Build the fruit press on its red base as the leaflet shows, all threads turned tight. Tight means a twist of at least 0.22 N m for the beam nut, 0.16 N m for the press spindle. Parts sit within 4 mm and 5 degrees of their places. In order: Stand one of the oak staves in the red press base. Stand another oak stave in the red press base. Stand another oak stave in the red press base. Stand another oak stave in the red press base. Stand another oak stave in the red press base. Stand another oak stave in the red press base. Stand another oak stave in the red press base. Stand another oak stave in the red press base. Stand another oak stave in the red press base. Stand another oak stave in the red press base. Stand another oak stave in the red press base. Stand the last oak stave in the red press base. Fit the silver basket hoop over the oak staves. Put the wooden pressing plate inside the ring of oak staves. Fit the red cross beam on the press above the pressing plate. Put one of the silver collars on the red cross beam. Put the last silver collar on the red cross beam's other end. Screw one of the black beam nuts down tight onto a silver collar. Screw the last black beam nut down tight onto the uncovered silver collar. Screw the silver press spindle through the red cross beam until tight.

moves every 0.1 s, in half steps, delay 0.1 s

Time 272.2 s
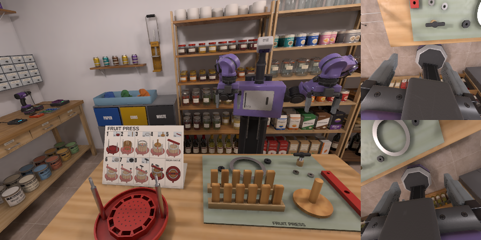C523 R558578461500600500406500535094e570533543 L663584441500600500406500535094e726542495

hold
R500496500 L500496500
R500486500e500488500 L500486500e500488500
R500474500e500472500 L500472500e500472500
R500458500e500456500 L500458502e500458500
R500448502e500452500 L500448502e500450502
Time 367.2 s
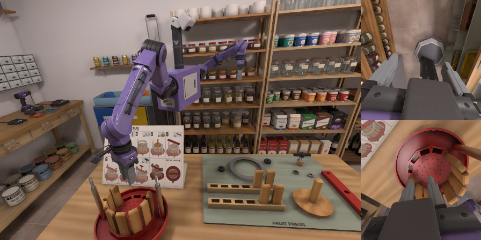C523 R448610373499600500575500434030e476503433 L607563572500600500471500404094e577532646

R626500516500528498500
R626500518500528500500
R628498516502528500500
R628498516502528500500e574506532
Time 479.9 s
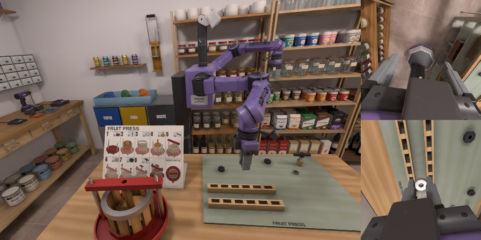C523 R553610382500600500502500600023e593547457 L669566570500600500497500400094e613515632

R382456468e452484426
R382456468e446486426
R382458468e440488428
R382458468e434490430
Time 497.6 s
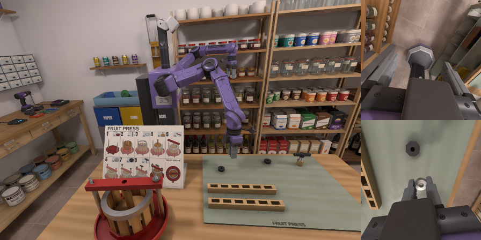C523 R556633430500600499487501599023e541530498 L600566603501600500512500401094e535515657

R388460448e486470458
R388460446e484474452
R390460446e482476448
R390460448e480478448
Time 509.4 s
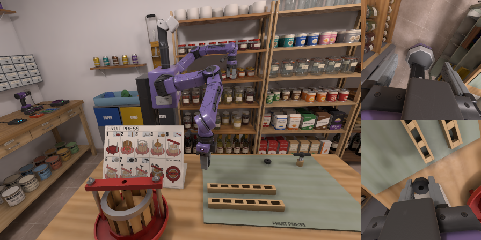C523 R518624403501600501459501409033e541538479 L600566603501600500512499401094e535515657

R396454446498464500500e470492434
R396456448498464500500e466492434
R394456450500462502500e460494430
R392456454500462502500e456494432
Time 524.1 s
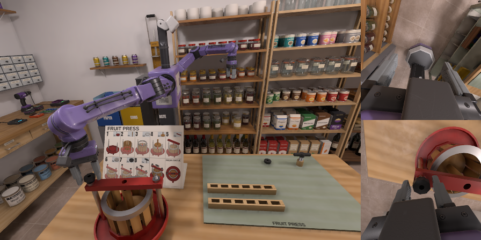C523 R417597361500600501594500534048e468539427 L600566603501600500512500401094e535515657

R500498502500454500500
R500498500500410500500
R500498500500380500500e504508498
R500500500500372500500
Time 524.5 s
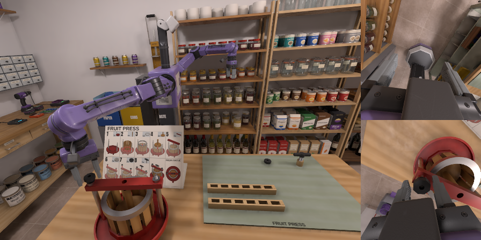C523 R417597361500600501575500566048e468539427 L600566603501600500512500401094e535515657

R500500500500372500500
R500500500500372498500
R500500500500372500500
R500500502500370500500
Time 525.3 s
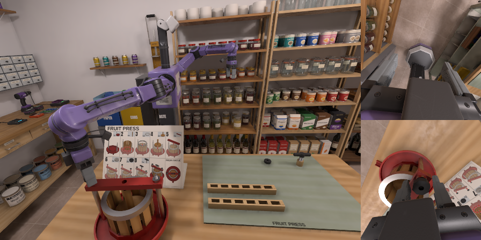C523 R417597361500600500427500568048e469540427 L600566603501600500512500401094e535515657

R500500502500372500500
R500500502500372500500
R500498502500370500500
R500500500500370500500
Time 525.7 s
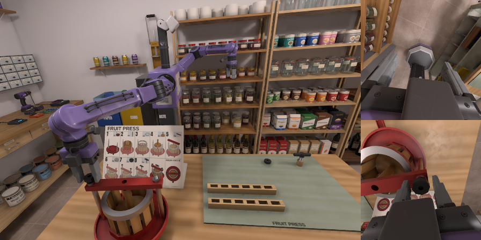C523 R417597361500600499400500492048e470540427 L600566603501600500512500401094e535515657

R500500500500372500500
R500500500500372502500
R500500500500372502500
R500500500500372500500
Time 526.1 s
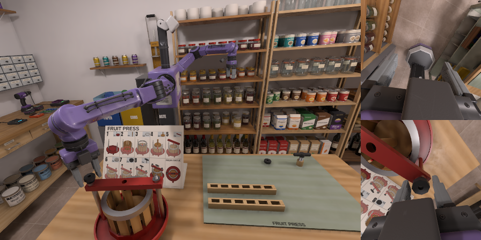C523 R417597361500600499440500420048e470541427 L600566603501600500512500401094e535515657

R500500500500372500500e500512498
R500500502500372500500
R500498500500370500500
R500498500500370500500
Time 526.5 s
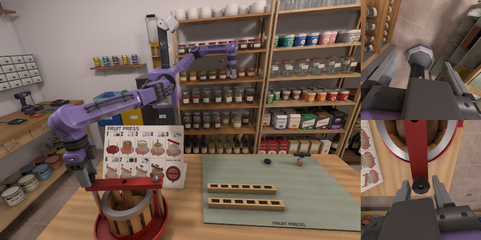C523 R417597361500600500519500402048e470542427 L600566603501600500512500401094e535515657

R500498500500372500500
R500500502500378500500
R500500500500412500500
R500500500500450500500
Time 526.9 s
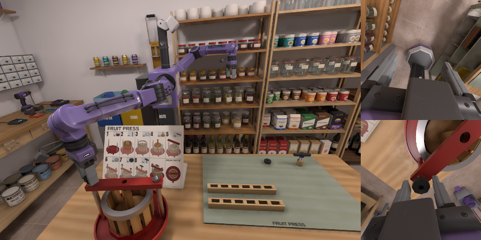C523 R417597361500600500584500446048e470543426 L600566603501600500512500401094e535515657

R500500500500480500500
hold
hold
R500500500500500500475
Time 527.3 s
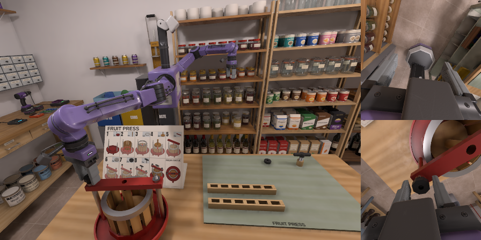C523 R417597361500600500591500458048e470543426 L600566603501600500512500401094e535515657

hold
hold
hold
R500500500500508500500
R500500500500548500500
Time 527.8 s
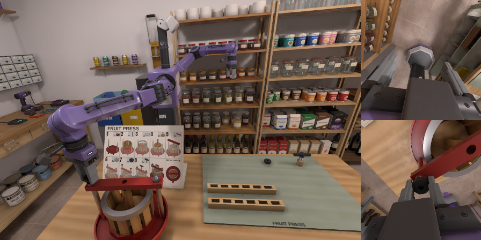C523 R417597361500600500591500458033e469543426 L600566603501600500512499401094e535515657

R500500500500590500500
R500500500500618500500
R500500500500626500500
R500500500500628500500
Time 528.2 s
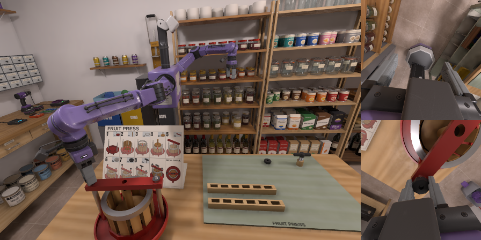C523 R417597361500600500562500422033e469543427 L600566603501600500512500401094e535515657

R500500500500628500500
R500500500500628500500
R500500500500628500500
R500500500500628500500
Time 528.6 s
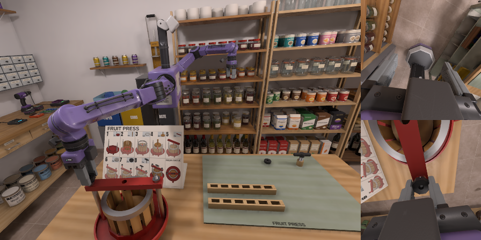C523 R417597361500600500484500401033e469542427 L600566603501600500512499401094e535515657

R500500498500630500500
R500500498500630500500e502500502
R500500498500628500500
R500500498500628500500
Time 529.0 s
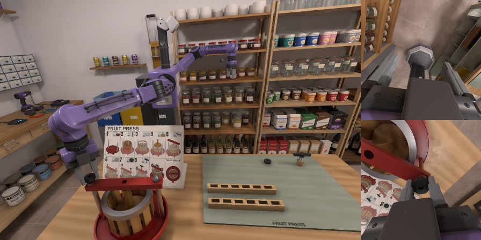C523 R417597361500600500416500446033e470541427 L600566603501600500512499401094e535515657

R500500498500628500500
R498500498500628500500
R498500498500628500500
R498500498500628500500
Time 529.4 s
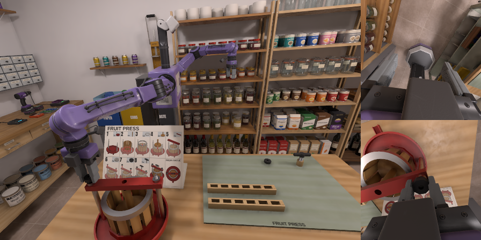C523 R417597361500600500403500526033e470540427 L600566603501600500512499401094e535515657

R498500498500628500500e500504500
R498500498500628500500
R498500498500628500500
R498500498500628500500
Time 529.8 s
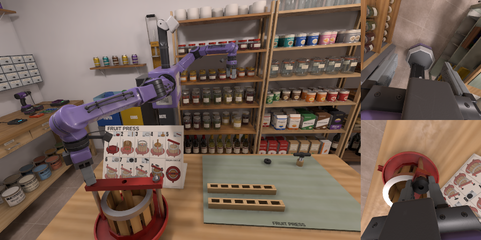C523 R417597361500600500454500589033e470540427 L600566603501600500512499401094e535515657

R498500500500628500500
R498500500500628500500
R498500500500628500500
R498500500500628500500
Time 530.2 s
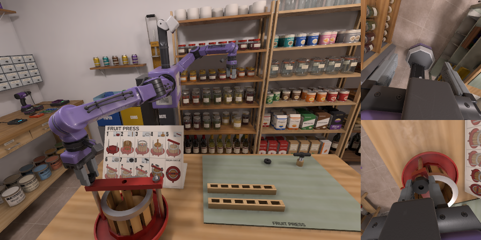C523 R417597361500600500534500594033e469539427 L600566603501600500512500401094e535515657

R498500500500622500500
R498500500500590500500
R498500500500550500500
R498500500500520500500
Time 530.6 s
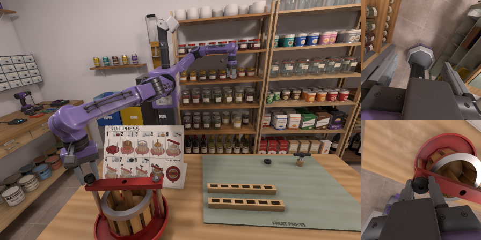C523 R417597361500600501589500545033e468539427 L600566603501600500512500401094e535515657

hold
hold
hold
R498500500500500500515
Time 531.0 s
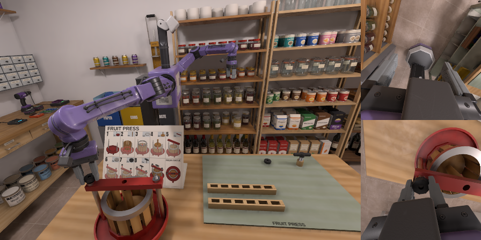C523 R417597361500600500593500537033e468538427 L600566603501600500512500401094e535515657

hold
hold
hold
R500498502500474500500e506506500
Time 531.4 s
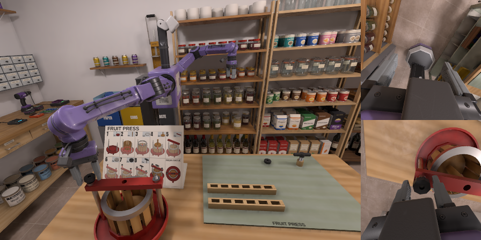C523 R417598361500600501593500537048e468539427 L600565603501600500512500401094e535515657

R500498502500430500500
R500500502500392500500
R502500500500376500500
R500500500500372500500
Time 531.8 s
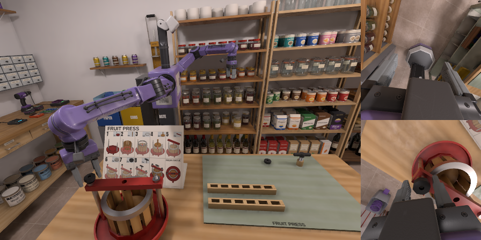C523 R417598361500600501566500575048e469539427 L600566603501600500512500401094e535515657

R500498500500372500500
R500500500500370500500
R500500500500370500500e502506498
R500500500500372500500
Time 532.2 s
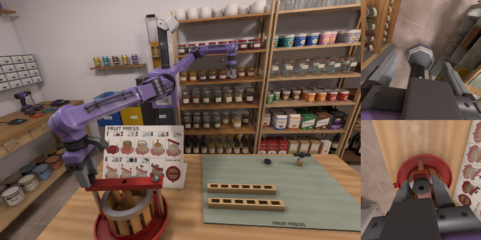C523 R417597361499600500488500599048e469539427 L600566603501600500512500401094e535515657

R500500502500372500500
R500500500500372500500
R500500500500372500500
R500500500502372500500
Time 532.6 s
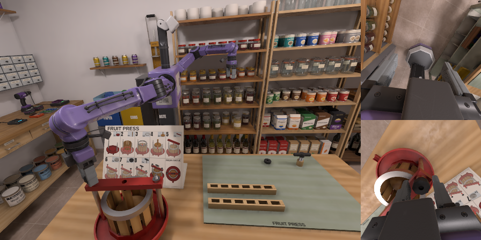C523 R417597361500600499419500558048e470540427 L600566603501600500512500401094e535515657

R500500500502370500500
R500498500500370500500e502510498
R500500500500372500500
R500500502500372500500
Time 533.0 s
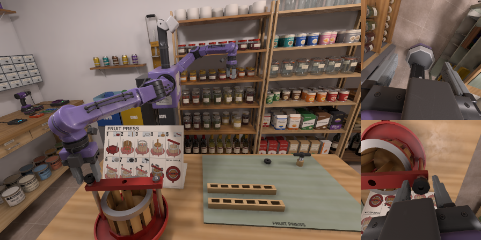C523 R417597361500600500402500478048e469541427 L600565603501600500512500401094e535515657

R500500502500372500500
R500500502500372500500
R500500500500372500500
R500500500500372500500
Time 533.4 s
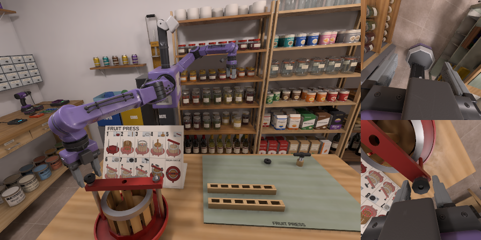C523 R417597361500600500450500413048e470541427 L600566603501600500512500401094e535515657

R500498500500370500500
R500498500500390500500
R500500500500422500500
R500500500500458500500
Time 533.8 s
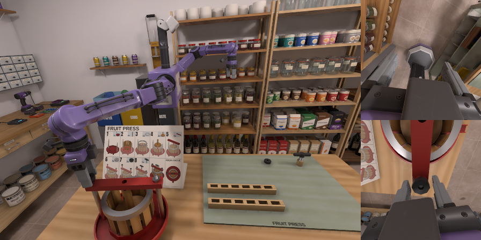C523 R417597361500600500525500403048e469542427 L600566603501600500512500401094e535515657

hold
hold
hold
R500500500498500500475
hold
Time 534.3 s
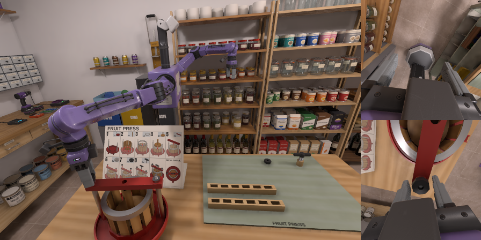C523 R417597361500600500536500407048e469542427 L600566603501600500512500401094e535515657

hold
R500498500500500500500
R500498500500524500500
R500498500500570500500
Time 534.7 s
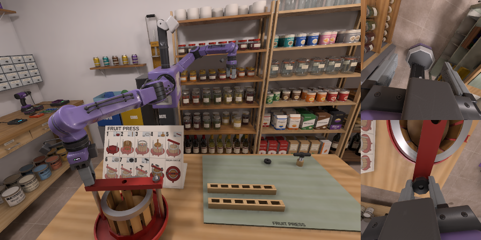C523 R417598361500600500537500407033e470542427 L600566603501600500512500401094e535515657

R500498500500608500500
R500498500500626500500
R500498500500628500500
R500498500500628500500e502504500
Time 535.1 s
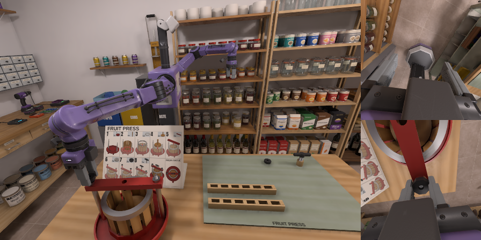C523 R417598361500600500480500402033e470541427 L600566603501600500512500401094e535515657

R500498500500628500500
R500498498500630500500
R500498498500630500500
R500498498500630500500
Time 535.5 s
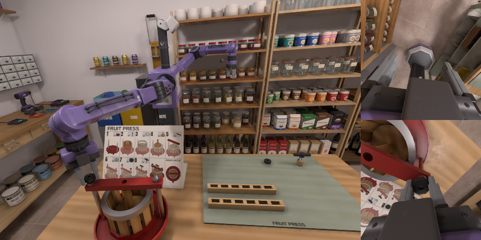C523 R417598361500600500414500449033e470541427 L600566603501600500512500401094e535515657

R498498498500628500500
R498498498500628500500
R498498498500628500500
R498498498500630500500
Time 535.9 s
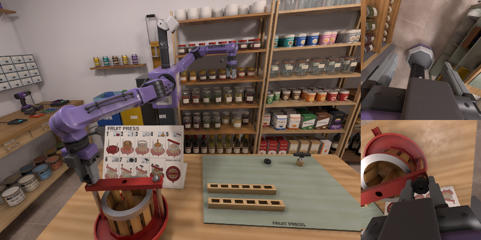C523 R417598361500600500404500530033e469541427 L600566603501600500512499401094e535515657

R498498498500630500500
R498498498500630500500
R498498498500628500500
R498498500500628500500e502504500
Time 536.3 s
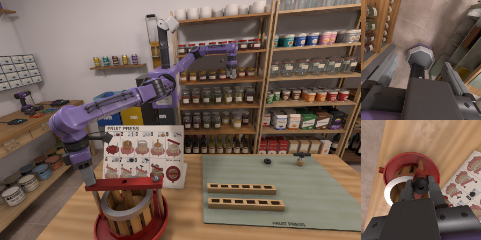C523 R417598361500600500458500591033e469540427 L600566603501600500512499401094e535515657

R498498500500628500500
R498498500500630500500
R498498500500630500500
R498498500500630500500
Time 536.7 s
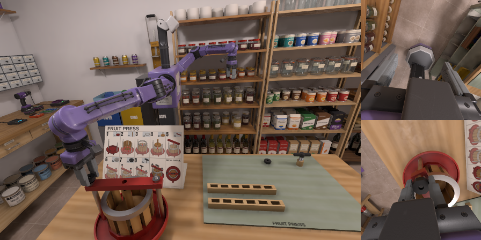C523 R417598361500600500539500592033e469540427 L600566603501600500512500401094e535515657

R498498500500610500500
R498498500500576500500
R498498500500542500500
hold
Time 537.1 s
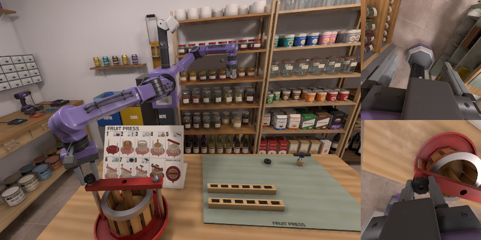C523 R417598361500600500590500544033e469539427 L600566603501600500512500401094e535515657

hold
hold
R498498500500500500515
hold
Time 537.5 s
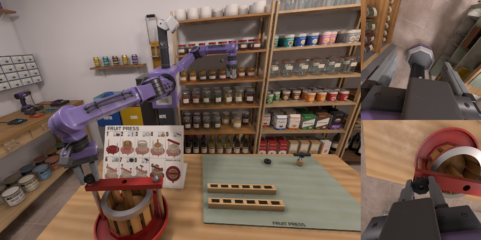C523 R417598361500600500593500537033e469539427 L600566603501600500512500401094e535515657

hold
hold
R502500502500492500500
R502500502500452500500
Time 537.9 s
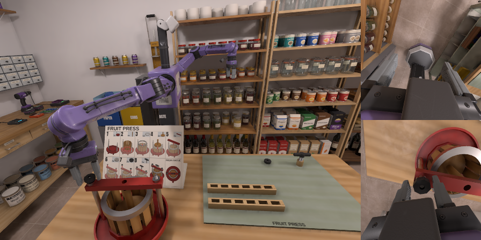C523 R417598361500600500593500536048e468539427 L600565603501600500512500401094e535515657

R500500500500408500500
R498500500500380500500
R498500500500374500500
R500500500500372500500e504510498
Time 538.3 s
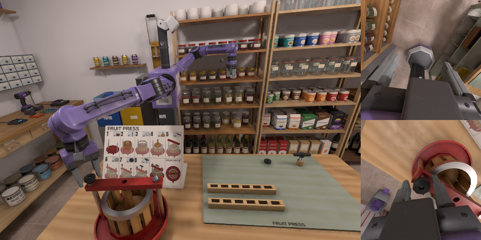C523 R417598361500600500566500575048e468539427 L600566603501600500512500401094e535515657

R500500500500372500500
R500500500500372500500
R502500500500372500500
R500500502500370500500
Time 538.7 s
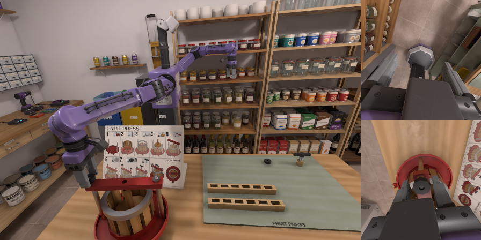C523 R417598361500600500489500599048e469540427 L600566603501600500512500401094e535515657

R500498502500370500500
R500498500500372500500
R500500500500372500500
R500500500500372500500
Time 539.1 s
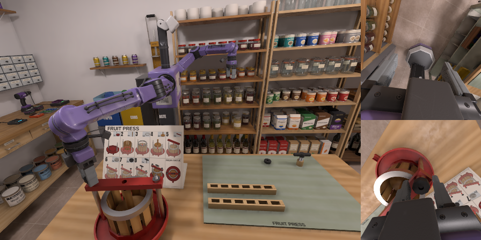C523 R417598361500600500419500558048e469540427 L600566603501600500512500401094e535515657

R500500500500372500500
R500500500500372500500
R500500502500370500500e502508498
R500500502500370500500
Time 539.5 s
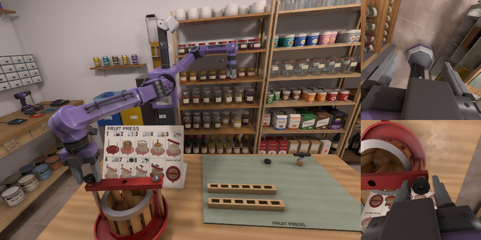C523 R417598361500600500402500479048e469540427 L600566603501600500512500401094e535515657

R498500502500372500500
R500500500500372500500
R500500500500372500500
R500498500500372500500
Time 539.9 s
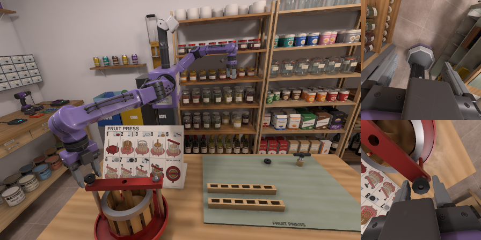C523 R417598361500600500450500413048e469542427 L600566603501600500512500401094e535515657

R500498500500376500500
R500498500498406500500
R500500500498440500500
R500500500500472500500
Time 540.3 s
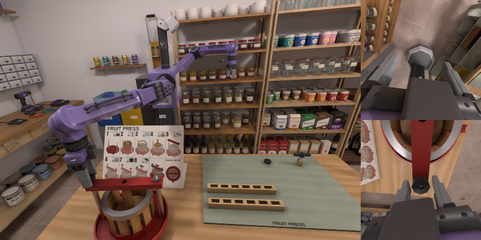C523 R417598361500600500525500403048e469542427 L600566603501600500512500401094e535515657

hold
hold
R500500500500500500475
hold
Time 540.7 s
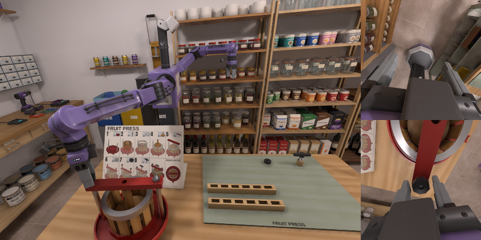C523 R417598361500600500537500407048e469542427 L600566603501600500512500401094e535515657

hold
hold
R500500500500508500500
R500500500500546500500
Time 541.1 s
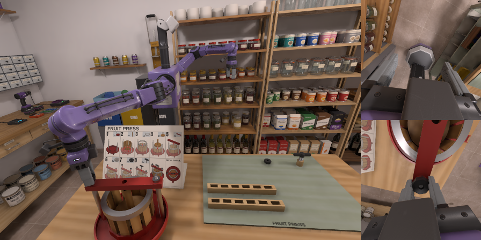C523 R417598361500600500537500407033e469542427 L600566603501600500512500401094e535515657

R500500500500586500500
R500500500500614500500
R500500500500622500500
R500500500500624500500e502500500
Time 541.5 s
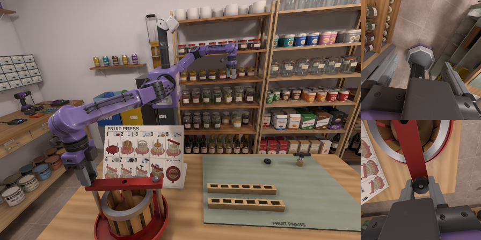C523 R417598361500600500483500402033e469542427 L600566603501600500512499401094e535515657

R500500498500624500500
R500500498500624500500
R500500498500624502500
R500500498500622502500
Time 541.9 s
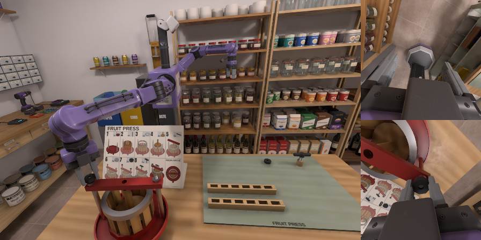C523 R417598361500600500417500444033e469541427 L600566603501600500512499401094e535515657

R500500498500622500500
R500500498500624500500
R498500498500624500500
R498500498500624500500
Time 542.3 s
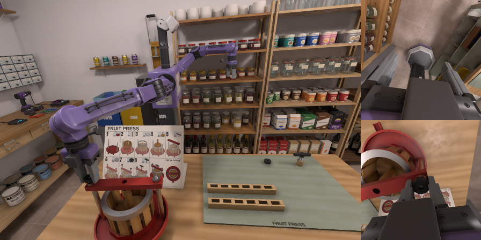C523 R417598361500600500402500521033e470540427 L600566603501600500512499401094e535515657

R498500498500624500500e500504500
R498500498500624500500
R498500498500624500500
R498500498500624500500
